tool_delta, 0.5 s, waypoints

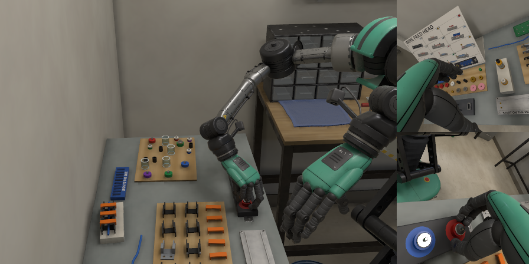R 128 793 1104, -1 100 -1, 79 0 -61, 29, tips 15 25 124, 23 69 125, 6 69 126, -10 41 63, -22 39 56. L 194 506 655, 0 100 0, 90 0 44, 96, tips 15 12 123, 21 -106 124, 4 -106 125, -13 -107 122, -28 -104 102. Base. Camera 827, 0 47 89, 100 0 0

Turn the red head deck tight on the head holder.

R500501500500501369500t500500500i500500500m500500500r500500502l501500504 L500500500 B500500500
